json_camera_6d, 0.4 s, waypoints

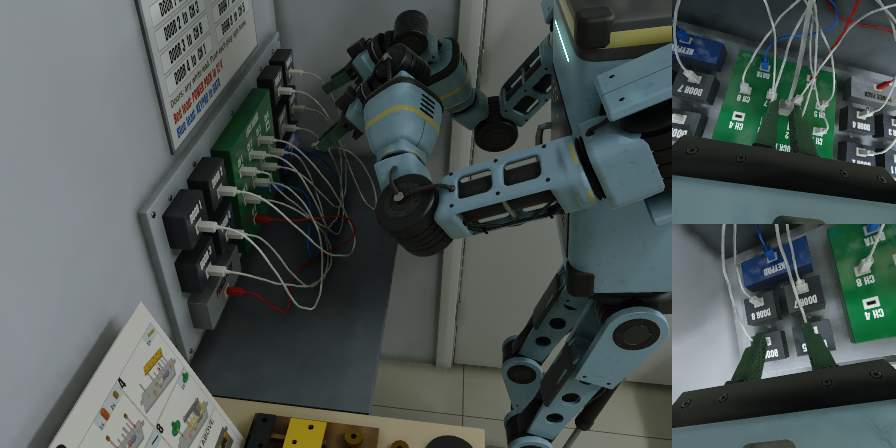R -6 -308 1344, -74 33 58, -34 57 -75, 45. L -20 -159 1187, -66 52 54, -18 59 -79, 15. Base. Camera 1630, -5 -81 -59
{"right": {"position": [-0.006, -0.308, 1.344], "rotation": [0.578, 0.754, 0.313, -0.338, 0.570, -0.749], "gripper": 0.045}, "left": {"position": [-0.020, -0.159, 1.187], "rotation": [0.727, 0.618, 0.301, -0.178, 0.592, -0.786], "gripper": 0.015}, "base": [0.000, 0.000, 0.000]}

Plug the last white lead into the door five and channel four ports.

{"right": {"position": [0.018, -0.294, 1.363], "rotation": [0.562, 0.762, 0.323, -0.346, 0.571, -0.745], "gripper": 0.045}, "left": {"position": [-0.019, -0.162, 1.187], "rotation": [0.729, 0.616, 0.299, -0.180, 0.593, -0.785], "gripper": 0.000}, "base": [0.000, 0.000, 0.000]}
